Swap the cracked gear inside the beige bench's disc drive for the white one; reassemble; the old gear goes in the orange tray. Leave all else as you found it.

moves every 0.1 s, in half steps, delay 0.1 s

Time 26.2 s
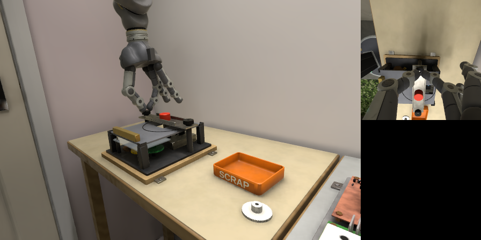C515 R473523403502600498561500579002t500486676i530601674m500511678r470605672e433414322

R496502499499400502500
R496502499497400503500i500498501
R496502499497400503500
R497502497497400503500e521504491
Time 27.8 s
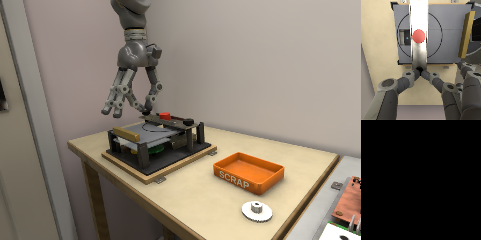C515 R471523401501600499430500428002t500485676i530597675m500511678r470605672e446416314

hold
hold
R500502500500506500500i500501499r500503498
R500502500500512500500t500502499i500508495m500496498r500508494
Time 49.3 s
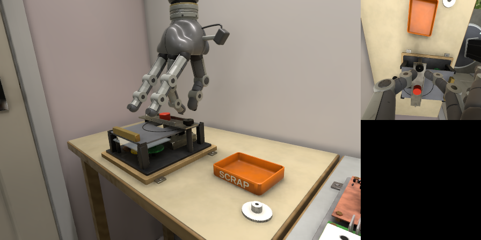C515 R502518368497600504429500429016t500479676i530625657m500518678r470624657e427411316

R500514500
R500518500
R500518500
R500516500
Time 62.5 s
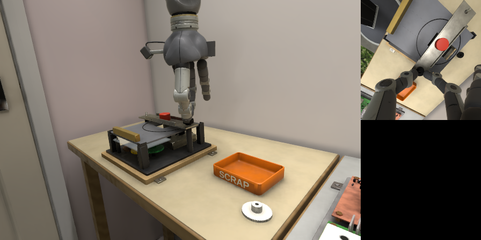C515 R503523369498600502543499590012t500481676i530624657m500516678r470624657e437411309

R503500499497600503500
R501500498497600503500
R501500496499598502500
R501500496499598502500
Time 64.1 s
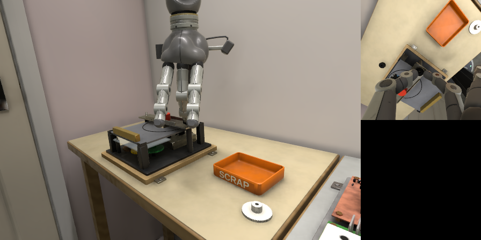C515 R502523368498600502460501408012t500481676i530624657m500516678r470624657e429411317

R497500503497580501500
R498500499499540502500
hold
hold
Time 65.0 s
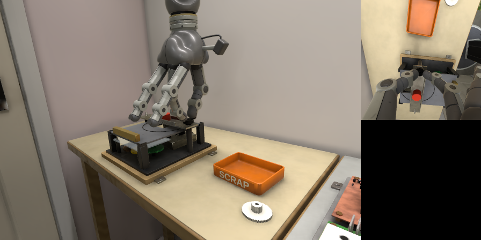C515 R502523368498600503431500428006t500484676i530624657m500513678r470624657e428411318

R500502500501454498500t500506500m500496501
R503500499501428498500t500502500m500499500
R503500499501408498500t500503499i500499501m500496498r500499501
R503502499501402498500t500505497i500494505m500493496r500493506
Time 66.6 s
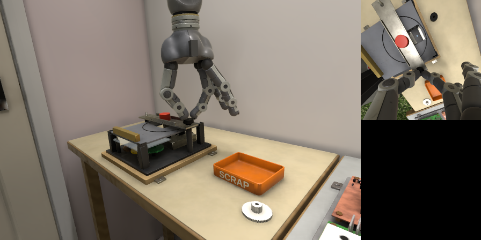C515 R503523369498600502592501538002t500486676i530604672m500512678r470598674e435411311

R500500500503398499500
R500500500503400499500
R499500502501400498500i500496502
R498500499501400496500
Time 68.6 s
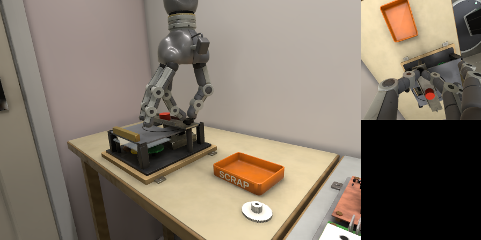C515 R502523368499600501405499469002t500486676i530598675m500512678r470597675e440411304

R500500500500518500500t500497500i500520488m500502500r500520488
R500500500500528500500t500495500i500520487m500505500r500521487
R499500502499556502500t500495500i500516489r500516489
R499500502499586502500i500511491r500511491
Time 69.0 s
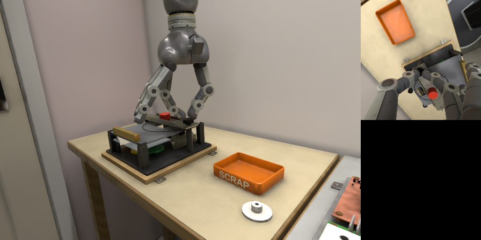C515 R501523368499600502401499488007t500484676i530616664m500514678r470617663e439411304

R501500503497596501500
R501500503497598501500
R501500503499598502500r500503497
R501500503499598502500i500503497
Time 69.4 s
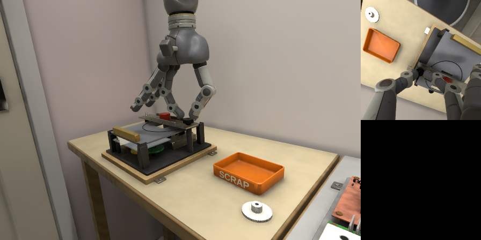C515 R502523369499600501419498558012t500481676i530623659m500517678r470622659e438411307

R502500501499598502500
R504500501497596501500
R502500501497596501500
R502500501500598500500
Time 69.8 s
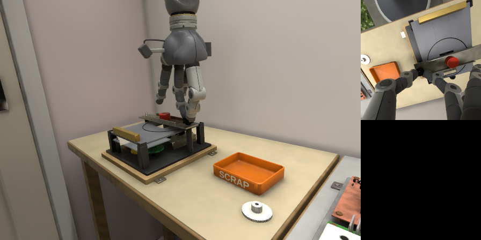C515 R502523369498600501481499598012t500481676i530622659m500517678r470622659e437411309

R503500499500598500500
R503500499499598502500
R503500499499598502500
R503500497497596501500
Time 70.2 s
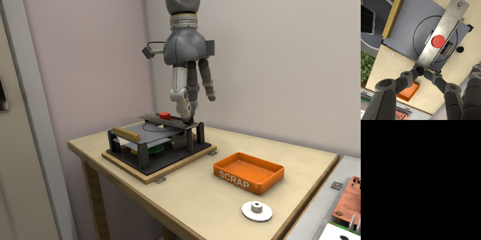C515 R503523369499600502554499584012t500481676i530622659m500517678r470622659e436411310

R501500496497596501500
R501500498499598502500
R499500497499598502500
R499500497500598500500
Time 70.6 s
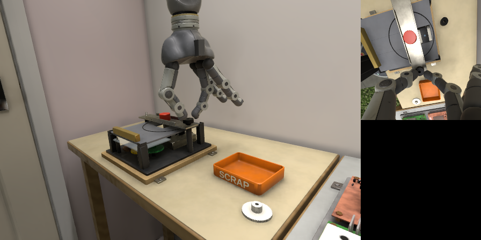C515 R503523369498600501597501524012t500481676i530622659m500517678r470622659e434411312

R501500498500596500500
R499500497499596502500
R499500497497598501500
R498500499497598501500
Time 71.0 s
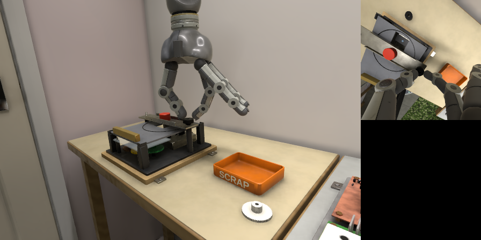C515 R503523368499600502587502451012t500481676i530622659m500517678r470622659e432411314

R498500499499598502500e497500501
R499500497499596502500
R499500497499596502500
R496500500497598501500
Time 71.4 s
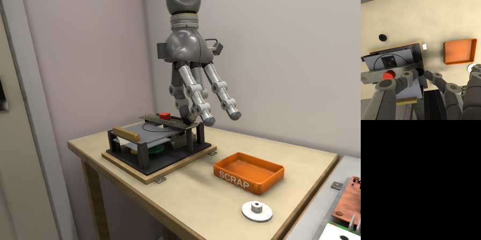C515 R503523368498600502530502405012t500481676i530622659m500517678r470622659e431411315

R497500501497598501500
R497500501498598499500
R497500501497598501500
R497500501499588502500
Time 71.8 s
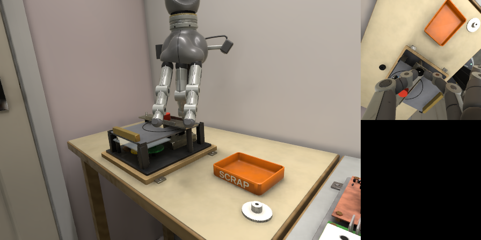C515 R502523368499600501456501410012t500481676i530622659m500517678r470622659e429411317

R500500500500550500500
R500500500500514500500
R500500500500502500500
R500500500
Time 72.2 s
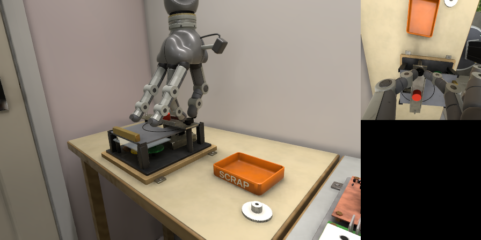C515 R502523368499600502429500429012t500481676i530622659m500517678r470622659e428411318

hold
R500500500500498500500t500504500i500502498m500495500r500503497
R500500500500496500500
R500500500500492500500t500504500m500495500
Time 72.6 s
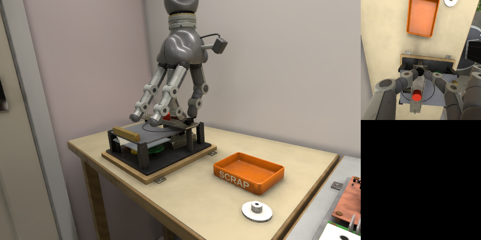C515 R502523368499600501430500429009t500482676i530622659m500515678r470622660e428411318

R501500498500482500500t500504500m500495500r500503497
R501500498500464500500t500504500m500495500
R503500499501436498500t500504500m500495500
R503500499501412498500t500501499m500497498r500503497
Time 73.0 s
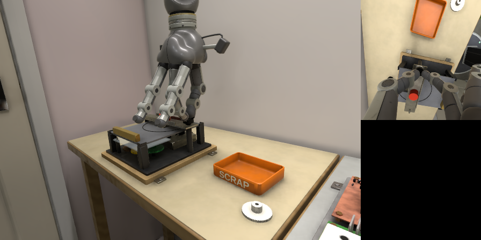C515 R502523368499600501447500415002t500485676i530621660m500511679r470621660e429411317

R503502499501404498500t500504498i500500499m500492496r500500499
R504502501501402498500t500505497i500495504m500491495r500496503
R504500501503402499500i500493506r500494505
R504500501502402501500i500494504r500495504
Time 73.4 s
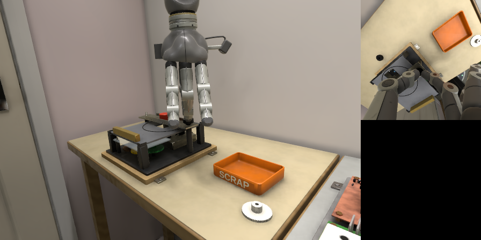C515 R502523368499600501519501402003t500485676i530616664m500511678r470615665e431411315

R502500501501402498500i500496503r500497502
R501500503501402498500i500497502r500497502
R501500503501404498500i500494504
R501500503501404498500i500497502r500497502
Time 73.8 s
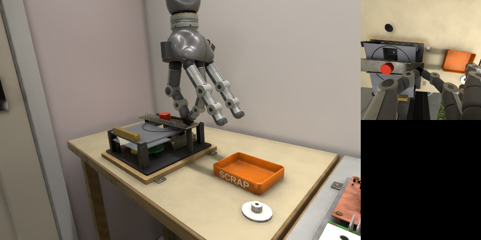C515 R503523368499600501581501441003t500485676i530611668m500511678r470611668e433411313

R499500502503402499500i500497502r500497502
R499500502502402501500
R499500502500402500500
R497500501501402498500
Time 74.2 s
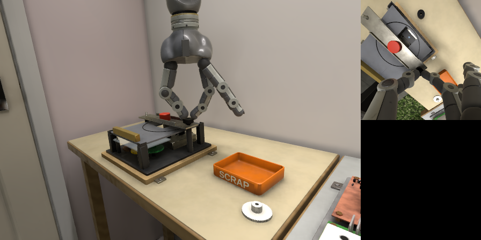C515 R503523369499600501599501513003t500485676i530607671m500511678r470608670e435411312

R497500501501400498500
R497500501500400500500
R497500501500400500500
R497500501501402498500
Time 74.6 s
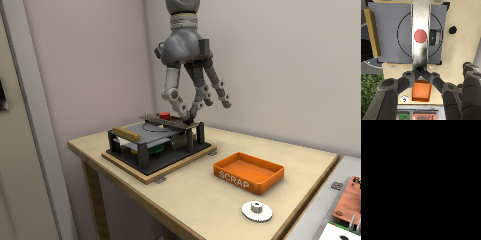C515 R503523369499600501562500578003t500485675i530607671m500512678r470608670e436411310

R496500499501404498500
R496500499500402500500
R498500499500402500500
R498500499500404500500
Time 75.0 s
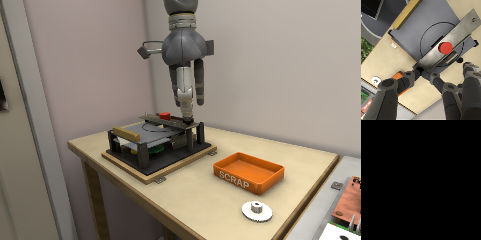C515 R502523370500600501491499600003t500486675i530607671m500512678r470608670e437411308

R497500497500404500500
R499500497500402500500
R499500497500402500500
R499500497500404500500
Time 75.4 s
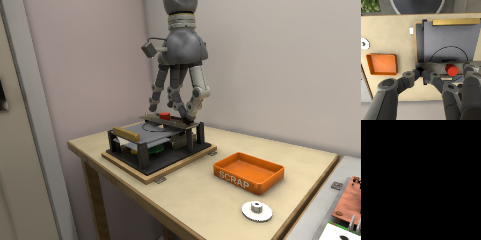C515 R502523369499600501425499566003t500486675i530607671m500512678r470608670e438411306

R500500496501402498500
R500500496501402498500
R501500496500402500500
R501500496500418500500
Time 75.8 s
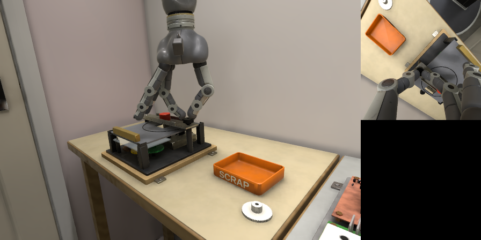C515 R501522369500600501400500497003t500485675i530607671m500512678r470608670e440411304

R501500498500458500500
hold
hold
R500500500500504500500r500499501
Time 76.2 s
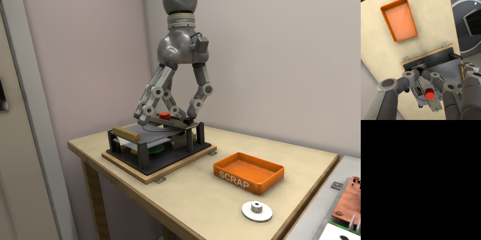C515 R501522368499600501405499469003t500485675i530607671m500512678r470608670e440411304

R500500500500508500500t500503499i500503498m500493497r500502499
R500500500500518500500t500499500i500509493m500499499r500508494
R500500500500530500500t500496501i500510493m500504500r500515488
R501500503500556500500t500496500i500511492m500505500r500514489
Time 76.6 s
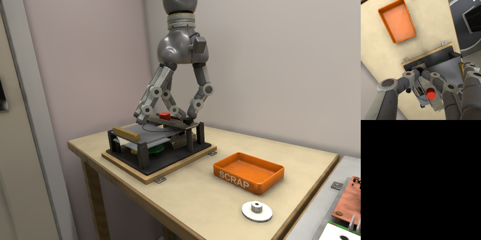C515 R501523368499600501402499479003t500485675i530611668m500512678r470611668e440411304

R501500503498584499500t500495500i500511491m500506500r500513489
R499500502498596499500t500496500i500507494m500503500
R499500502500598500500t500498500
R501500503500598500500t500500501i500504497r500504496
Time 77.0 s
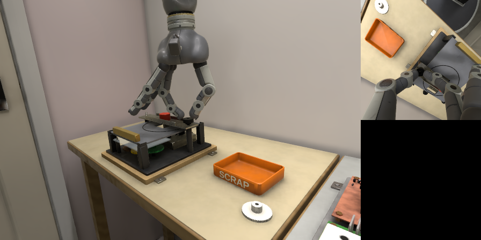C515 R501523369500600500409500542013t500481676i530622659m500517678r470622660e438411306

R503500503499598502500t500501500
R501500503499598502500i500501499r500504496
R502500501500596500500
R502500501500598500500r500505496
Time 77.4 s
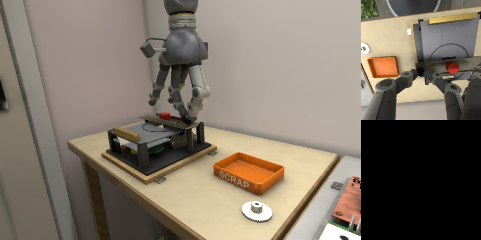C515 R502523369499600500463500593012t500481676i530624658m500517678r470622660e437411308

R503500499500598500500
R503500499500598500500i500502498r500503497
R503500499500596500500
R503500499500596500500
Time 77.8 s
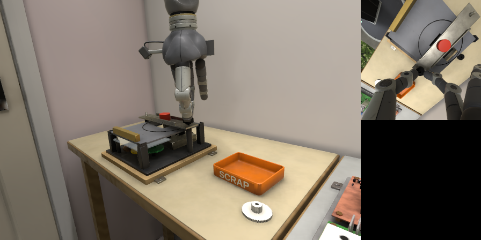C515 R502523369500600500537500593012t500481676i530623658m500517678r470625656e436411310

R503500499500598500500
R501500498500598500500
R501500498499598502500
R501500498499598502500
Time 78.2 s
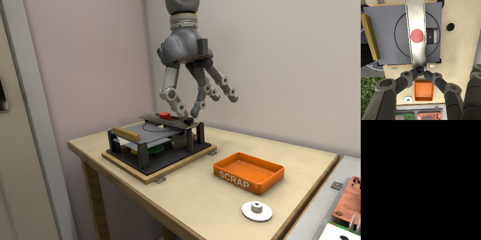C515 R503523369500600500591500542012t500481676i530623659m500517678r470625656e435411312

R499500497500598500500
R499500497500596500500
R499500497500596500500
R499500497500598500500
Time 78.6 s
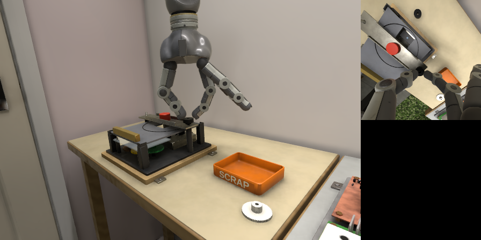C515 R503522368499600501595501469012t500481676i530623659m500517678r470625656e433411313

R499500497500598500500
R499500497500598500500
R498500499499598502500
R498500499499596502500
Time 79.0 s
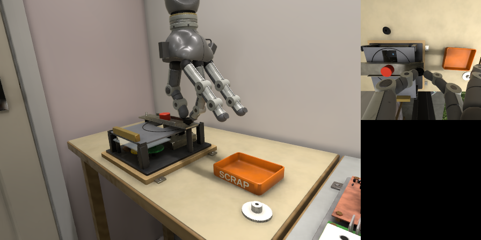C515 R503523368499600501547501412012t500481676i530623659m500517678r470625656e431411315

R498500499498596499500
R496500499498598499500
R497500501500598500500
R499500502500598500500
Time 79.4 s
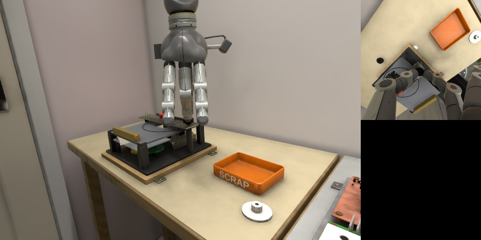C515 R502522368500600501473500404012t500481676i530623659m500517678r470625656e428411317

R497500501499588502500e496500505
R497500501499550502500
R500500500500516500500
hold
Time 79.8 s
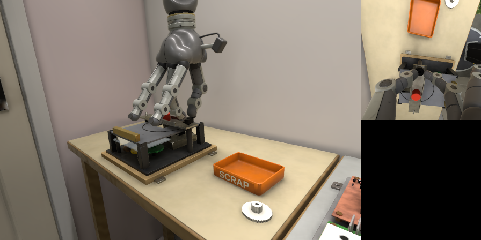C515 R502523368499600501429500429012t500481676i530623659m500517678r470625656e428411318

hold
R501500498500496500500t500505500i500502498m500495500
R501500498500492500500
R500500500500482500500
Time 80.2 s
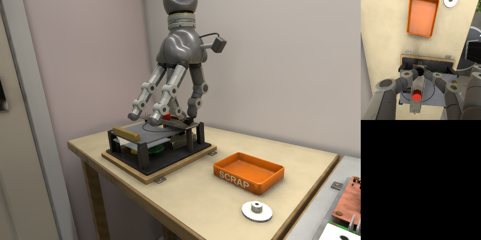C515 R502523368500600501431500428009t500483676i530622659m500515678r470625656e428411317

R500500500500466500500t500505500m500495500
R503500499500438500500t500505500m500495500
R503500499500414500500t500501500m500499500
R503502499500404500500t500503498i500502498m500495497r500498502
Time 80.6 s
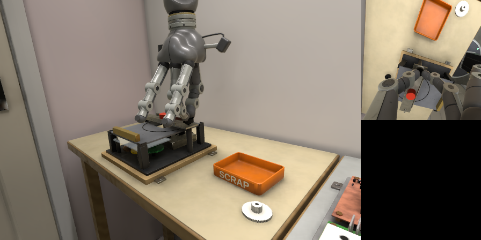C515 R502522368499600501461500408002t500486676i530622660m500511679r470625656e429411316

R502502501500402500500t500505497i500497502m500492496r500493506
R502500501501402498500i500494505
R500500500501404498500i500493506r500492506
R500500500500404500500i500495504r500492506
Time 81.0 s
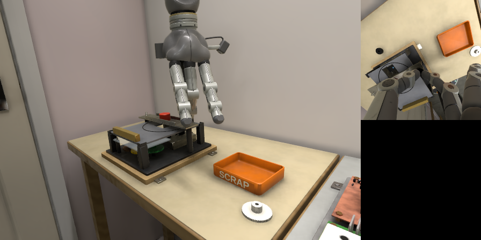C515 R503522368500600500535500406002t500486676i530615665m500511678r470619661e431411314

R502500501500402500500i500496503r500492506
R500500500500402500500r500492505
R500500500500402500500r500492505
R500500500500402500500i500498501r500492505
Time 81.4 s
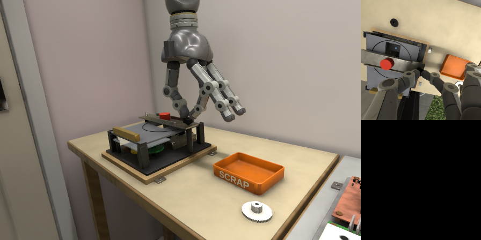C515 R503522368500600500590500456002t500486676i530611668m500511678r470610668e433411313

R499500502500404500500r500492505
R499500502500404500500r500492505
R500500500500402500500i500497502r500494503
R498500499500402500500i500496503
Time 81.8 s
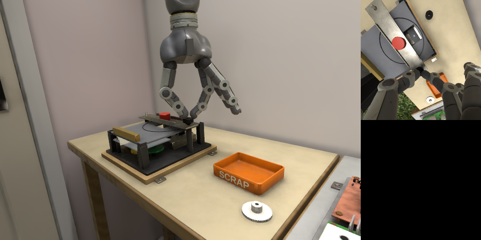C515 R503522369500600500596500529002t500486676i530609669m500511678r470601674e435411311

R498500499500402500500
R498500499500402500500i500499500r500499500
R498500499500402500500i500503498
R498500499500402500500
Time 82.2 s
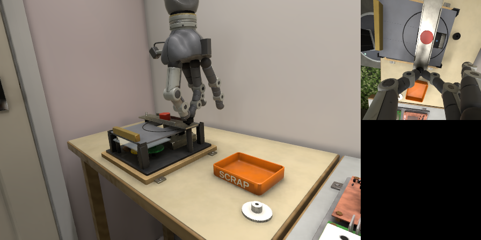C515 R502522369500600500549500587002t500486676i530605672m500512678r470598675e436411310

R498500499498404499500
R498500499498404499500
R499500497500402500500
R499500497500402500500
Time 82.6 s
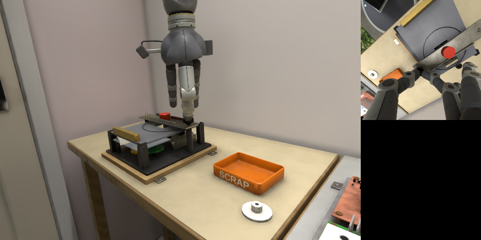C515 R502522369500600500476500597002t500486676i530608670m500512678r470597675e437411308

R499500497500402500500
R499500497500402500500
R499500497500404500500
R499500497500404500500
